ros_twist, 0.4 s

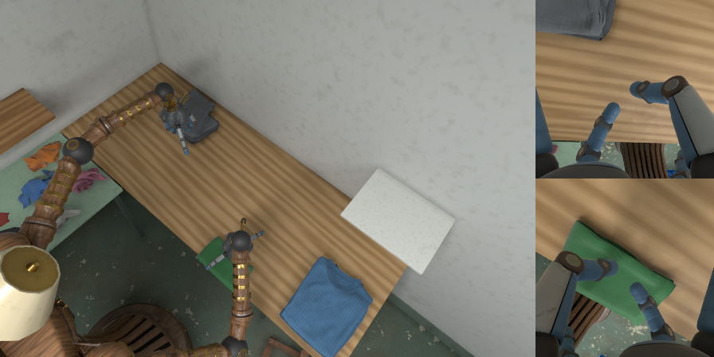R 675 -152 903, 8 20 -98, -25 -95 -21, 30, tips 0 -26 176, 144 0 159, 0 24 175, -144 0 159. L 918 418 1052, 12 -8 -99, 80 -58 14, 28, tips 0 24 179, 146 0 157, 0 -23 178, -146 0 158. Base. Camera 303 -539 2520, 41 28 -87, 65 -76 6

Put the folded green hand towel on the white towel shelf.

right_twist: {linear: {x: -0.086, y: -0.033, z: 0.018}, angular: {x: 0.33, y: -0.14, z: -0.40}}
right_gripper: {position: 0.044}
right_thumb: {thumb_x: 0.000, thumb_y: -0.025, thumb_z: 0.009}
right_index: {index_x: 0.012, index_y: 0.000, index_z: -0.009}
right_middle: {middle_x: 0.000, middle_y: 0.034, middle_z: 0.015}
right_ring: {ring_x: -0.012, ring_y: 0.000, ring_z: -0.009}
left_twist: {linear: {x: 0.000, y: 0.000, z: 0.000}, angular: {x: 0.00, y: 0.00, z: 0.00}}
left_gripper: {position: 0.028}
left_thumb: {thumb_x: 0.000, thumb_y: 0.000, thumb_z: 0.000}
left_index: {index_x: 0.000, index_y: 0.000, index_z: 0.000}
left_middle: {middle_x: 0.000, middle_y: 0.000, middle_z: 0.000}
left_ring: {ring_x: 0.000, ring_y: 0.000, ring_z: 0.000}
cmd_vel: {linear: {x: 0.000, y: 0.000}, angular: {z: 0.000}}
